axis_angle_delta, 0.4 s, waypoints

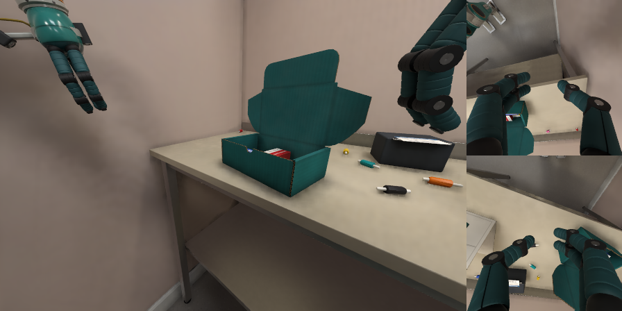R 397 -106 154, 16 2 -99, -7 100 1, 30, tips 0 -24 145, 12 23 146, -12 23 146. L 403 433 162, 19 -11 -98, 57 82 2, 43, tips 0 30 146, 12 -30 147, -12 -30 147. Base. Head 22 19. Camera 190 35 162, 88 35 -32, 37 -93 0

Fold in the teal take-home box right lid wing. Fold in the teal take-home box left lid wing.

right position: 2.3 1.2 1.8; rotation: -0.03 -0.32 0.95 12.7; thumb: 0.0 0.0 0.0; index: 0.0 0.0 0.0; middle: 0.0 0.0 0.0
left position: 6.5 -5.1 1.3; rotation: 0.05 -0.19 -0.98 18.3; gripper: 3.1; thumb: 0.0 -0.6 0.0; index: 0.0 0.6 0.0; middle: 0.0 0.7 0.0
base: 0.0 0.1 0.1
head: -0.2 0.0
